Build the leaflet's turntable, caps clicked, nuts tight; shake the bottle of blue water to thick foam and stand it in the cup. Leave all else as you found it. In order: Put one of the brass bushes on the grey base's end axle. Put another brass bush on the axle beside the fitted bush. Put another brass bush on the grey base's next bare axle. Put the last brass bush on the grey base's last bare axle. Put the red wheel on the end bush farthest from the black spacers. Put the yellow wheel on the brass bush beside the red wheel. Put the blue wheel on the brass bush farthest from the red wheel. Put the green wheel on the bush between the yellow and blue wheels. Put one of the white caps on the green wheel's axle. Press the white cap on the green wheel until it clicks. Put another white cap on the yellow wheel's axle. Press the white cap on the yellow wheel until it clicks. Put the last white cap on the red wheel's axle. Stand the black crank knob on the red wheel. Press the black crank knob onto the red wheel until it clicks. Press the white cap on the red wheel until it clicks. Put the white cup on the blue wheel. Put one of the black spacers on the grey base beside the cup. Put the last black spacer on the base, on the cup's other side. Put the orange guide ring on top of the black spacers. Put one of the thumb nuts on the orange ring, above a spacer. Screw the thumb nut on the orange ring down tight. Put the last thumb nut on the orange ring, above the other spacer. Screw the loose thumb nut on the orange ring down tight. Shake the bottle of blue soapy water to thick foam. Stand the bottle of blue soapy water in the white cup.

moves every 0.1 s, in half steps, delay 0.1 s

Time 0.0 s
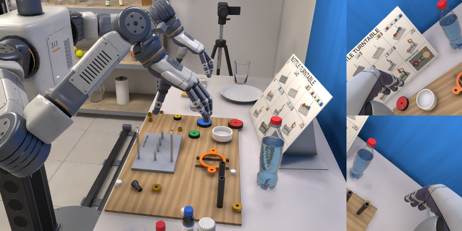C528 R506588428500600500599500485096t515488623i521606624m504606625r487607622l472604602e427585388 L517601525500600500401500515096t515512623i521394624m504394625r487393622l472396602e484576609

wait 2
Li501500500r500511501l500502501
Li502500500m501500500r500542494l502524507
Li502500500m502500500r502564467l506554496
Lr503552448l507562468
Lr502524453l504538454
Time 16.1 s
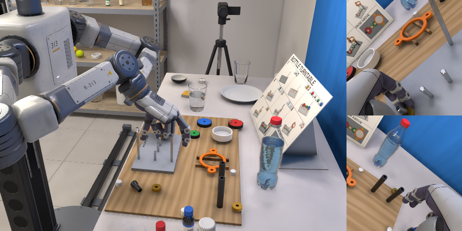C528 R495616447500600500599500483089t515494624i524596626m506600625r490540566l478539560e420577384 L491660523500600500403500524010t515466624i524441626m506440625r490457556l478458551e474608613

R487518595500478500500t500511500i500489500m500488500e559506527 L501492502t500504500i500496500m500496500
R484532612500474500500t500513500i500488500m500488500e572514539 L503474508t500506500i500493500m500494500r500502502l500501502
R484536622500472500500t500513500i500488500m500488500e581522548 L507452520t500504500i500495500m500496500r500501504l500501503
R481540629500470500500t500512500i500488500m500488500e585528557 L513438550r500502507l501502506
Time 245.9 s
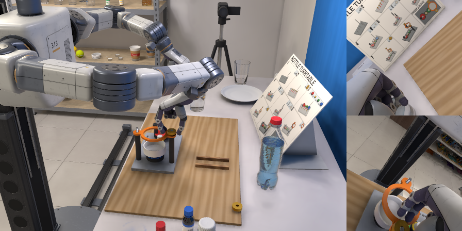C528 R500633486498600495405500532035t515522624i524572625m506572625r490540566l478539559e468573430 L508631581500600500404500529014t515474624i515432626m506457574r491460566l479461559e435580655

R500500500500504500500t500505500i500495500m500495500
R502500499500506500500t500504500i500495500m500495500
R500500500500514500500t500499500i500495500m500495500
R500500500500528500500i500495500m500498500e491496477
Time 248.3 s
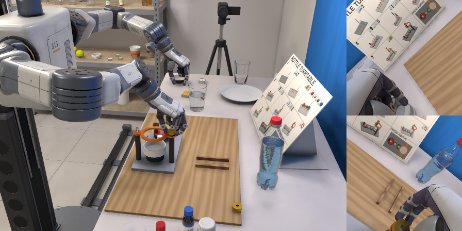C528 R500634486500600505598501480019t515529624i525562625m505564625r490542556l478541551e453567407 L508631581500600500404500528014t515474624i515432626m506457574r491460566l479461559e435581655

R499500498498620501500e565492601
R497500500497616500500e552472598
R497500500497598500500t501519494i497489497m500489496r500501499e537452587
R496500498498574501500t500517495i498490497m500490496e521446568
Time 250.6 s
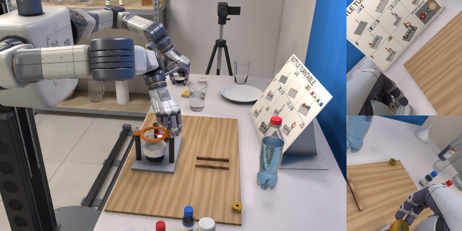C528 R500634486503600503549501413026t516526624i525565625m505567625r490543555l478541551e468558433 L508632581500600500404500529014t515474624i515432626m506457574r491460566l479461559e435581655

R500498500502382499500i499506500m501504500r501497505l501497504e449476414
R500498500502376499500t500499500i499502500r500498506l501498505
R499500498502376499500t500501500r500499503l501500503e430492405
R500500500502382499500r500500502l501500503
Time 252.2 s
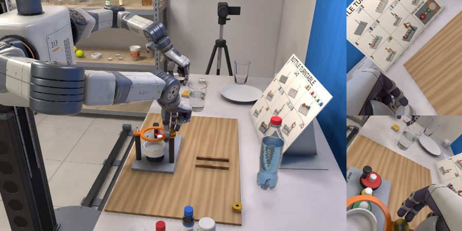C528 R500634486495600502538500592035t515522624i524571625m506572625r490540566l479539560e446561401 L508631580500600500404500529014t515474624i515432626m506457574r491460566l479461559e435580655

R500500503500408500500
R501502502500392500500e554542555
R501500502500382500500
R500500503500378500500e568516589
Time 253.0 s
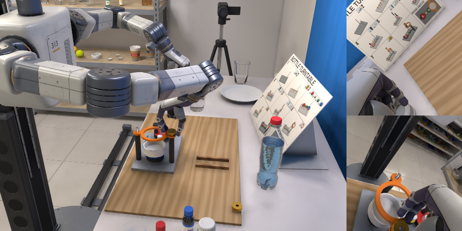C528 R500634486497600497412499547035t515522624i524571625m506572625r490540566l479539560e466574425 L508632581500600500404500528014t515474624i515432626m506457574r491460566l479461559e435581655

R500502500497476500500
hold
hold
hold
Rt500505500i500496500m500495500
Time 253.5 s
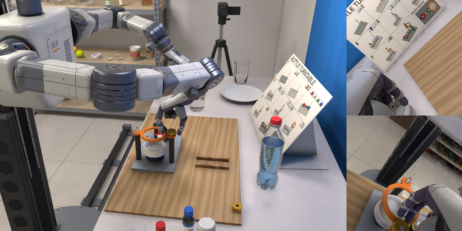C528 R500634486498600496405500532035t515522624i524571625m506572625r490540566l479539560e468574430 L508631581500600500404500529014t515474624i515432626m506457574r491460566l479461559e435581655

hold
R500500500500502500500t500505500i500496500m500495500
R500500500500506500500t500504500i500496500m500495500
R499500498500516500500t500499500i500496500m500495500
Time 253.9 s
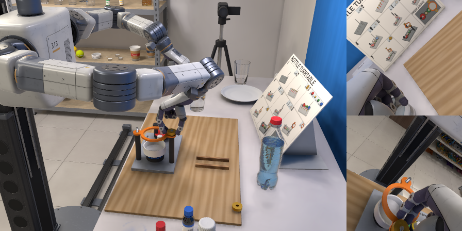C528 R500634486498600496405500533026t515526624i524567625m506567625r490540566l479539560e468573430 L508631581500600500404500529014t515474624i515432626m506457574r491460566l479461559e435581655

R499500498500530500500t500499500i500496500m500498500
R502500499500560500500i500496500m500500499e476498453
R502500499499588498500i500496500
R503500498499610498500t500507499i500498500m500496499e447492412
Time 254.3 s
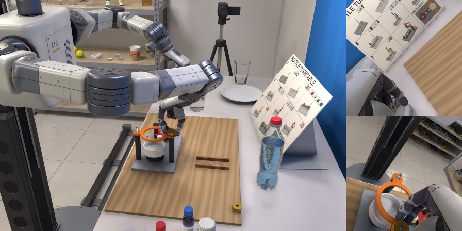C528 R500634486497600496419500559025t515525625i524564626m506566625r490540566l479539560e466574425 L508631581500600500404500529014t515474624i515432626m506457574r491460566l479461559e435581655

R502500499502618499500t501516496i499493498m500491498r500500498l500500498
R502500499502620499500t502525492i498489496m500487496r500500497l501500497e433478413 Le502500499
R502500499502618499500t503524491i498488495m499486494
R502498499502604499500t503524492i498488496m499484494r500500497l501501497e446444448
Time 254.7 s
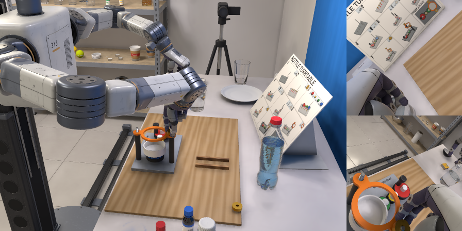C528 R500634486495600498488501599020t515529624i524562625m507565626r490540563l479539558e455572408 L508631581500600500404500529014t515474624i515432626m506457574r491460566l479461559e435580655

R503498498502588499500r500500497
R503498498499580498500l501500498
R502500499499572498500m499484493r500500497l500500498e486422505
R500500497500562500500e493434510
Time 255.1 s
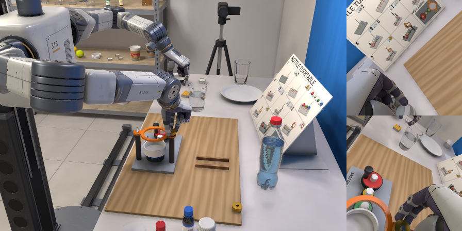C528 R500634486495600501547501588019t514529624i525561625m507564626r490540560l479540555e447560401 L508631581500600500404500528014t515474624i515432626m506457574r491460566l479461559e435581655

R500500497500558500500r500501497l500500498e495472503
R500500497500560500500t506524492l500501498e496518491
R500500497500570500500e501556487
R500500497500584500500t509524492r499501499e509582489
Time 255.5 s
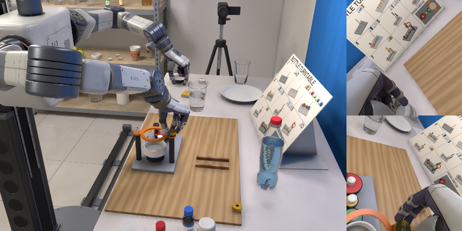C528 R500634486496600503579501562019t511529624i524560625m506565626r490541557l479540552e446554402 L508631581500600500404500529014t515474624i515432626m506457574r491460566l479461559e435581655

R502500496500586500500e520574503
R500500500500476500500m499482492r500501499l500501499e497474502
hold
R500498497502458499500
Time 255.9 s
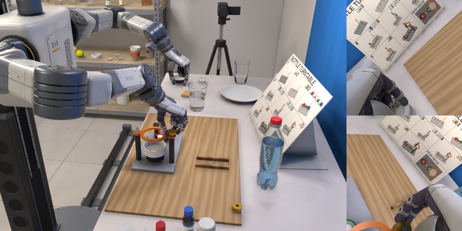C528 R500634487497600503589502545018t514529624i524560625m507565625r490542556l478541552e447563401 L508632581500600500404500529014t515474624i515432626m506457574r491460566l479461559e435581655

R497500500m499484493r499501499
hold
Rt502515495i498494498m499490496r500501500
Rt500503500i500499500m500498500r501500500
R497500500500498500500t500498500i500502500m500502500
R498500501500496500500t500496500i500503500m501504500r500499500
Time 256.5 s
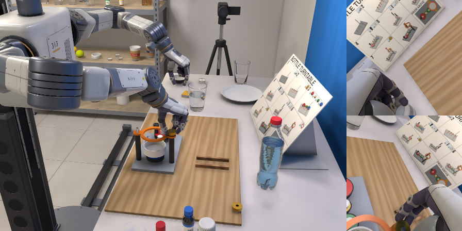C528 R500634486497600504585501553019t517529624i524561625m506564626r490543556l478542551e446559401 L508631581500600500404500529014t515474624i515432626m506457574r491460566l479461559e435581655

R498500501498488501500t500493499i500509499m500507499r500499502l500499501
R499500498500468503500t499493500i500510500m500507499r500497503
R500498497500450500500t499497500i500507500m500504500r500499506l501498505
R503498498502444499500m500501500l501499504
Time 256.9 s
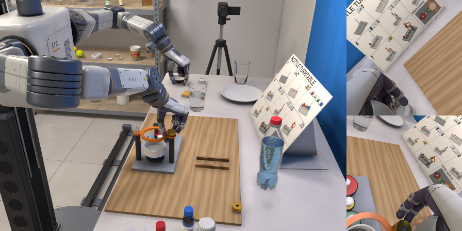C528 R499634487496600503579502562033t516522624i524569625m506571625r491541557l478541552e446558401 L508631581500600500404500529014t515474624i515432626m506457574r491460566l479461559e435581655

R504498499502450499500m500499500r500500503
R503498500500470500500m500499500r500500502l500500502
Rr499500502
Rl500500502
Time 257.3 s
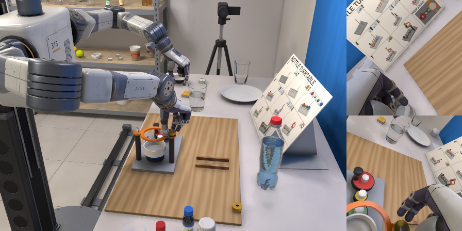C528 R500634486495600502555501583035t516522624i524572625m506572625r491540562l479540556e446560400 L508631581500600500404500528014t515474624i515432626m506457574r491460566l479461559e435581655

Rr500500502l500500502
Rt499503500i499497500m500497500r500500502l500499503
Rt499505500i499496500m500495500r500500502
Ri500496500m500495500
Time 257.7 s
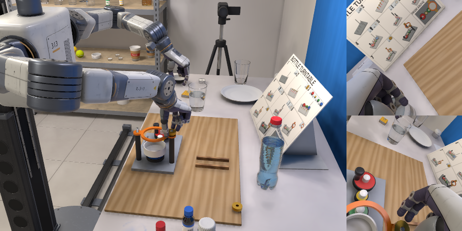C528 R500633486495600502555501584034t515522624i524571625m506571625r490540565l478539559e446560401 L508631581500600500404500529014t515474624i515432626m506457574r491460566l479461559e435581655

Rt500504500i500496500m500495500
R500500500500502500500t500501500i500496500m500495500
Rt500499500i500496500m500499500
R500500500500504500500i500496500m500501500
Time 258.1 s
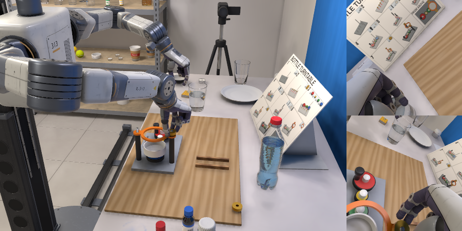C528 R500633486495600502555501583025t515526624i524566625m506566626r490540566l478539560e446559401 L508631581500600500404500529014t515474624i515432626m506457574r491460566l479461559e435581655

R499502498500510500500i500496500
R499500498500516500500t501504499i500499500m500497499e498480504
R500500500500524500500t502515496i499494498m500492497r500500498l501501498
R500500500500530500500t502518495i499492497m499490496r500500497 L500500500
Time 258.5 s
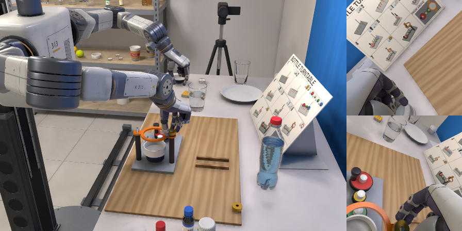C528 R500634486495600502560501580025t515525624i524564626m506567626r490540566l478539560e445558401 L508631581500600500404500528014t515474624i515432626m506457574r491460566l479461559e435581655

R500500500500534500500t502518495l501501497
R500500500500534500500t503521494i498491497m499489496r500500497l501500497
R500500500500534500500t503522493i498490497r500500497
R502500499500536500500t504523492m500487495l500500498
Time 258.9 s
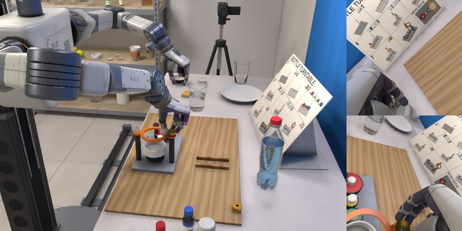C528 R500634486496600503576501565020t514529624i524562625m506565625r490540563l479540557e445555402 L508631581500600500404500529014t515474624i515432626m506457574r491460566l479461559e435581655

R502500499500536500500t505525491i498489496m500485494r500500497l500500498
R503500498500536500500t507528489i498488495m499483493l500500498
R503500498500536500500t507529488m499482492r500501497l500501498e511502509
R502498496500536500500l500501498
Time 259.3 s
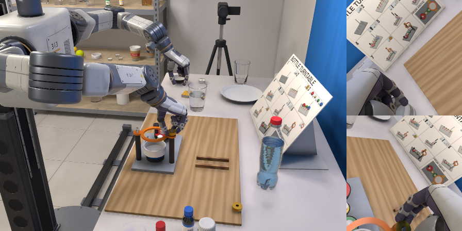C528 R500634487497600504590501545018t512530623i524560624m507565625r490540560l479540554e447557402 L508631581500600500404500528014t515474624i515432626m506457574r491460566l479461559e435581655

R502498496500528500500t509529488r500501498l500501498
R504498495500520500500
R504498495500516500500
R504498495500514500500t512529488i497491497m497480491r500501499l500501499
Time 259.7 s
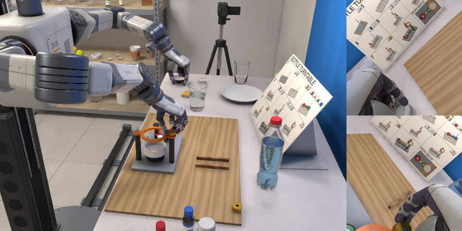C528 R500634487498600505596501527017t510530623i524559624m509566625r490541557l478541552e449557404 L508632581500600500404500528014t515474624i515432626m506457574r491460566l479461559e435581655

R504500495498514501500
R503500493498514501500
R500500497500496500500t514530488r499501499
hold
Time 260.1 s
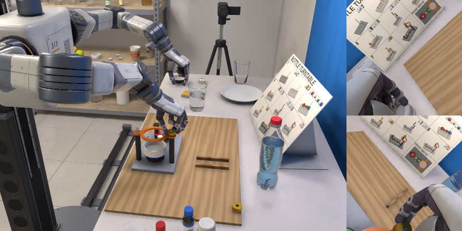C528 R500634487498600505598501519017t510530623i523558624m508566625r490542556l478542551e450558405 L508631581500600500404500528014t515474624i515432626m506457574r491460566l479461559e435581655

hold
hold
hold
Rt509519494i499495498m498487495
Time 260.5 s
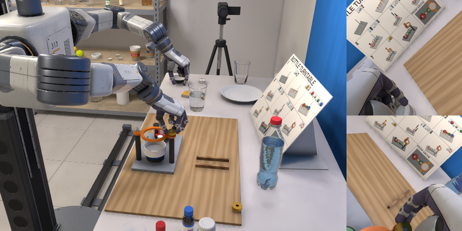C528 R500634487499600506597500524017t512530623i523558624m508566625r490543556l478542551e449558404 L508631581500600500404500529014t515474624i515432626m506457574r491460566l479461559e435581655

R500498497t502503499i500499499m500498499
Rt500498500i500502500m500502500
R500496497t500496500i500504500m500503500
R500496497t501493500i500509501m500507500r500499501l500499501
R500492497t503490501i500513501m499509500r501497503l500500503
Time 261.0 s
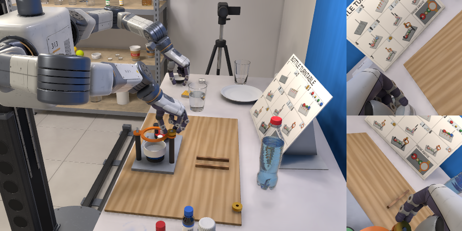C528 R500633487499600505597500523024t511527623i524562624m508569626r490543556l478542551e449558404 L508632581500600500404500529014t515474624i515432626m506457574r491460566l479461559e435581655

R500474497t503493501i500512501m499504500r500498506l500499504
R507456493t502497500i500506500l501497504
R526462471500502500500t501500500i500501500r500500503l501498505e479474488
R548482444500504500500m499499499r500500502l500500503e474486481
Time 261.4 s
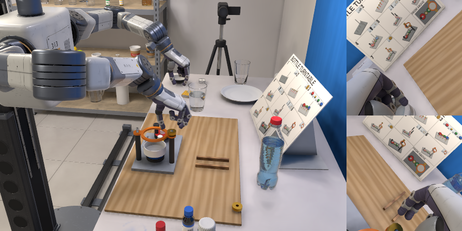C528 R501627486498600505597500523041t514519624i524574625m507575626r490540561l478539555e448555403 L508632581500600500404500529014t515474624i515432626m506457574r491460566l479461559e435581655

R565516422500506500500r500500502l500501503
R572542412497508500500r500500502l501500502
R576558410497508500500r500500502l501500501
R575558412496508498500r500500502l501499501e500528493
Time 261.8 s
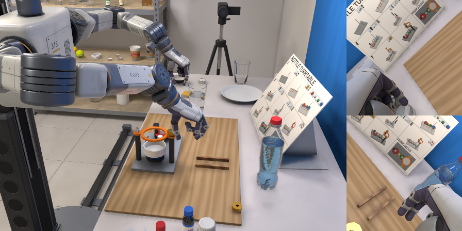C528 R514631470498600504598501518040t514519624i524574625m506574625r490540564l479540559e444556400 L508631581500600500404500529014t515474624i515432626m506457574r491460566l479461559e435581655

R574560411496508498500r500500502e507528500
R572558412496508498500e515528507
R569556417497508500500
R565554422497508500500
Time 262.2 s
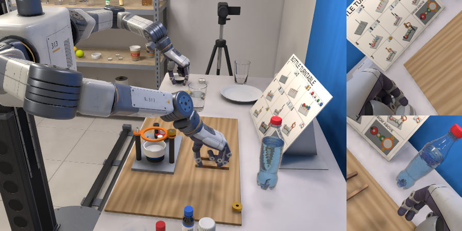C528 R529643452499600502599501513040t514519624i524574625m506574625r490540566l479539560e445562399 L508631581500600500404500529014t515474624i515432626m506457574r491460566l479461559e435581655

R557548432497508500500
R550542440498506497500
R541536451498504497500
R533532460499504498500
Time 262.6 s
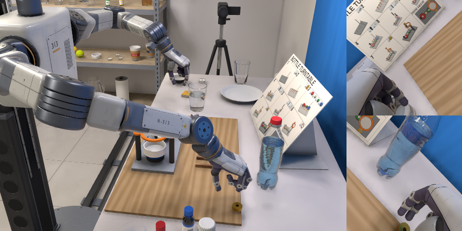C528 R541653438500600501600500508040t514519624i524574625m506574625r490540566l479539560e449569402 L508632581500600500404500528014t515474624i515432626m506457574r491460566l479461559e435581655

R525528473
R517524483499502498500e513512511
R509514491
R502506496
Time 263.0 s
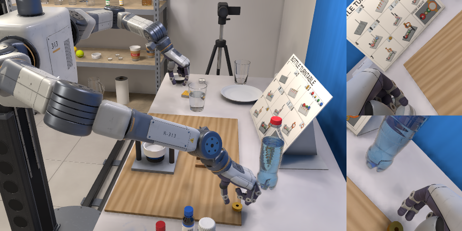C528 R545659433500600500600500506040t514519624i524574625m506574625r490540566l479539560e451573405 L508632581500600500404500529014t515474624i515432626m506457574r491460566l479461559e435581655

hold
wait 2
R500502500
R500506500
R501510502
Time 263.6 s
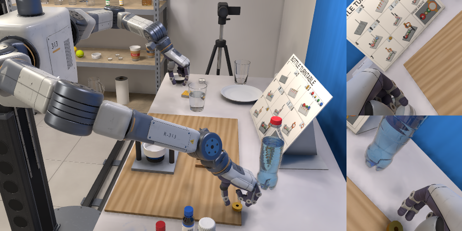C528 R545659433500600500600500506040t514519624i524574625m506574625r490540566l479539560e452574405 L508631581500600500404500529014t515474624i515432626m506457574r491460566l479461559e435581655

R501510502
R501510502
R500510500
R500512500
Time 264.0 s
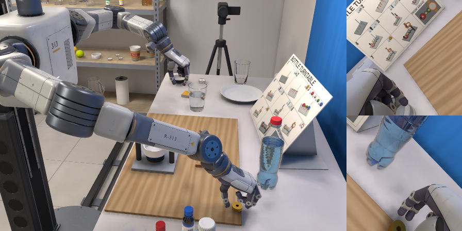C528 R545661433500600500600500506040t514519624i524574625m506574625r490540566l479539560e452575405 L508631581500600500404500529014t515474624i515432626m506457574r491460566l479461559e435581655

R500512500
hold
R500504500
hold
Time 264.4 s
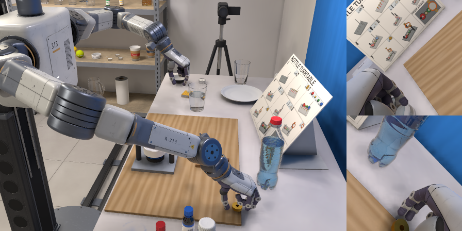C528 R545663433500600500600500506040t514519624i524574625m506574625r490540566l479539560e453576406 L508631581500600500404500529014t515474624i515432626m506457574r491460566l479461559e435581655

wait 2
Rt500505500i500496500m500496500
hold
Ri500495500m500496500
Rt500504500i500496500m500496500
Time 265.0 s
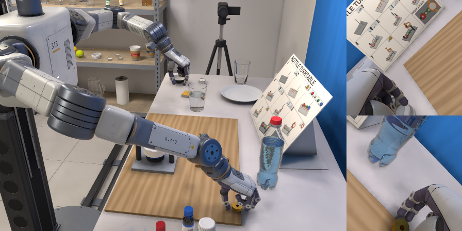C528 R546663433500600500600500506034t515523624i524571625m506571625r490540566l479539560e453576406 L508631581500600500404500529014t515474624i515432626m506457574r491460566l479461559e435581655

Ri500496500m500496500
Rt500504500i500495500m500496500
Rt500504500i500495500m500496500
Rt500504500i500495500m500496500
